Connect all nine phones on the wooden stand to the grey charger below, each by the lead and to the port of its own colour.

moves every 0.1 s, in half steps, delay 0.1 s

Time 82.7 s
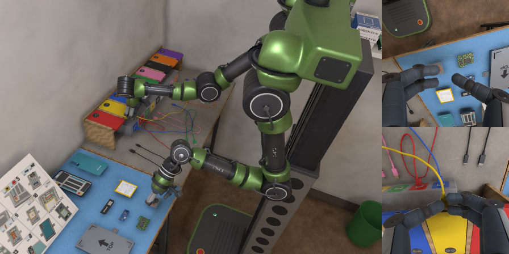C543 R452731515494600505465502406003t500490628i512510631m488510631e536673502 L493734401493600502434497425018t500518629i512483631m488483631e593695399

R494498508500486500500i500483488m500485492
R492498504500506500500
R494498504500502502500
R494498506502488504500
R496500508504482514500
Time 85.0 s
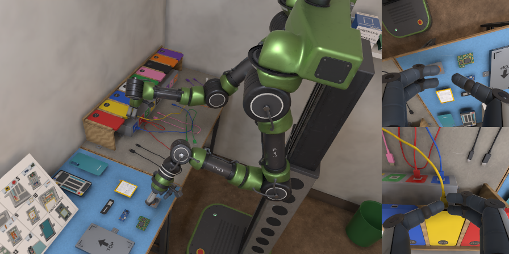C543 R452732516481598507476502403005t500488628i512511631m488510631e545681502 L493734401493600502434497425018t500518629i512483631m488483631e592695399

R528506495502508512500t500496501
R532506495502508514500m500503500
R532506495501510516500i500501500
R530506495504508514500
R522504497502506510500
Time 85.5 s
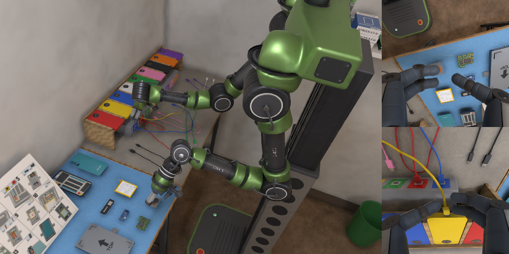C543 R457733515472596509470501405015t500484629i512516631m488516631e554687501 L493734401493600502434497425018t500518629i512483631m488483631e593695399

hold
hold
hold
hold
R498498500504488500500
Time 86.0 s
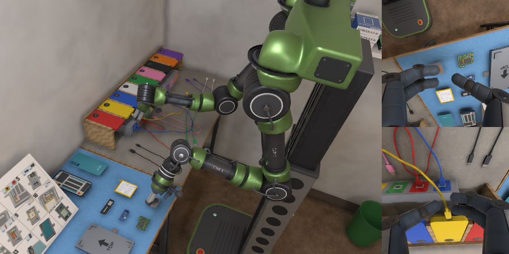C543 R459733514469595510468500405015t500484629i512516631m488516631e556688501 L493734401493600502434497425018t500518629i512483631m488483631e593695399

R496496498508476498500
R492494496510468498500
R490494494510466498500
R492496494506474498500
R494498492
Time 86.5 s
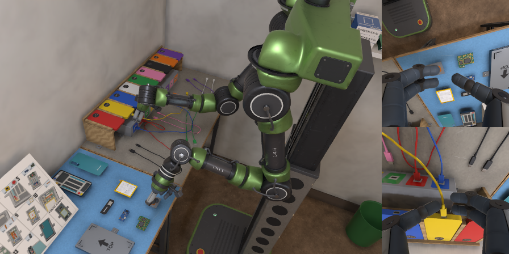C543 R457733513469594510487506401015t500484629i512516631m488516631e558689501 L493734401493600502434497425018t500518629i512483631m488483631e593695399

R496498494
R496498498
R496498502500502500500
R494498502500504498500t500499501
R490494500496508488500
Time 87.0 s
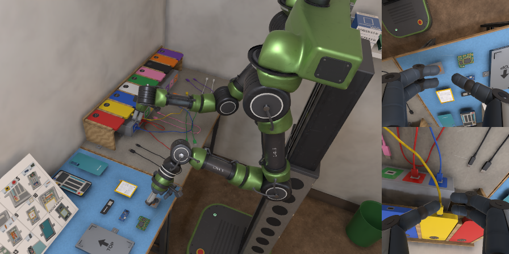C543 R456733513470595510488506401016t500483629i512516631m488516631e556688501 L493734401493600502434497425018t500518629i512483631m488483631e593695399

R488490498493512478500
R484490495493514480500
R482492495494514488500
R482494495498514496500m500500499
R480494495498514500500
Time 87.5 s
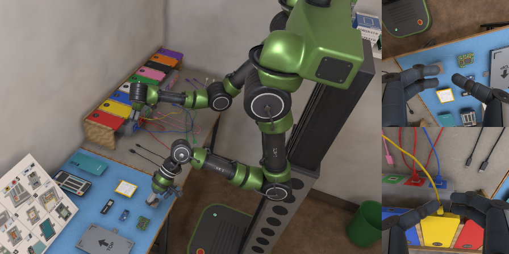C543 R455732512481598509479505402017t500482630i512516631m488516631e547682500 L493734401493600502434497425018t500518629i512483631m488483631e592695399

R478494497
R476496499500504502500
Rt500502499
Rt500503499
hold
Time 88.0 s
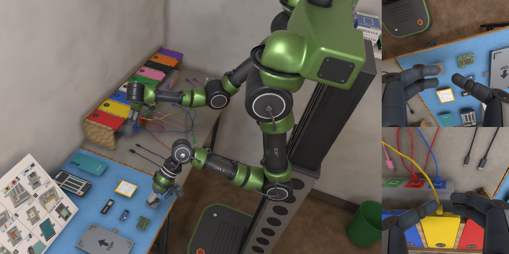C543 R454732512482598509474505404018t500481630i512516631m488516630e544680499 L494733401492600502434497425018t500518629i512483631m488483631e592695399

Rt500503499
hold
hold
hold
Rt500501501
